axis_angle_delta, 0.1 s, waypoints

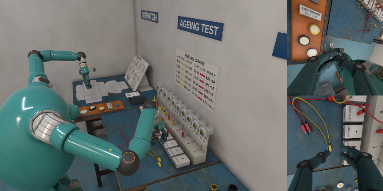R 514 -286 114, 20 0 -98, 96 -18 19, 24, tips 0 -21 146, 12 20 147, -12 20 146. L 360 395 230, -2 -51 -86, -3 -86 51, 0, tips 0 5 144, 12 -3 146, -12 -3 146. Base. Camera 36 -984 824, 44 78 -45, 86 -51 -3

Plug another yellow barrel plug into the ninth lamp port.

right position: -0.5 -1.6 -3.4; rotation: -0.23 0.76 0.61 13.5; gripper: 2.4; thumb: 0.0 0.0 0.0; index: 0.0 0.0 0.0; middle: 0.0 0.0 0.0
left position: 0.0 -0.1 0.0; rotation: 0.09 -0.97 -0.24 0.5; gripper: 0.0; thumb: 0.0 -0.1 0.0; index: 0.0 0.0 0.0; middle: 0.0 0.0 -0.1
base: 0.0 0.0 0.0
